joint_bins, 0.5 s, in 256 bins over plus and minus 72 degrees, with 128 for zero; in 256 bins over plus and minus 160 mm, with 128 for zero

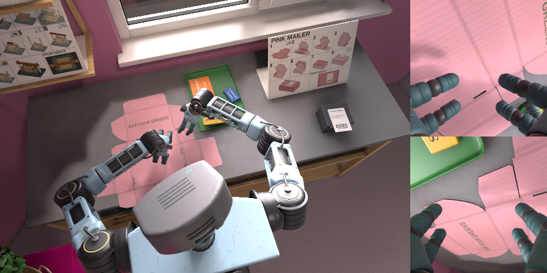R joints 57 22 -68 70 -114 68 64, 577 -55 858, 17 32 -93, -92 40 -3, 90, tips 19 -53 131, 19 53 131, -19 53 131, -19 -53 131. L joints 53 31 -77 100 -133 75 42, 481 60 845, 27 -12 -96, 86 -42 29, 41, tips 19 28 113, 19 -28 113, -19 -29 113, -19 28 113. Torso joints 738. Base. Camera -10 -2 1956, 41 -10 -91, -25 -97 -1

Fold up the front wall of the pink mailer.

128 128 128 128 128 128 129 204 128 128 128 128 128 128 128 128 128 128 128 128 128 128 128 128 128 128 128 93 128 128 128 128 128 128 128 128 128 128 128 128 128 128 128 128
